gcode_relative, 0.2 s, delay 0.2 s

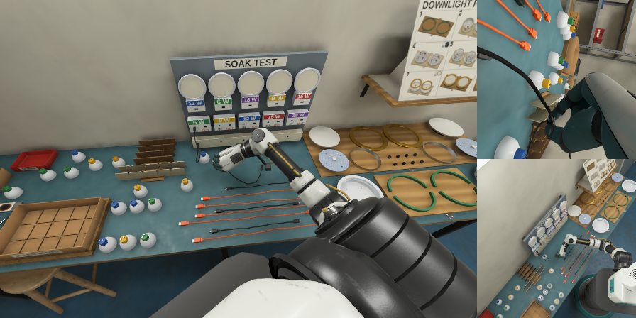R 509 -272 103, 79 23 -57, -28 96 -1, 0, tips 15 38 124, 16 60 126, 7 45 63, -10 41 57, -22 41 51. Base. Head -36 50. Camera 54 -50 717, 52 -38 -77, -59 -81 0

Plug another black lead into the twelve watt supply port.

G91 G1 X4.9 Y-30.6 Z-2.9 A-0.1 B-0.1 C-8.0 S0.0
M100 (index) 0.4 -1.4 -0.7
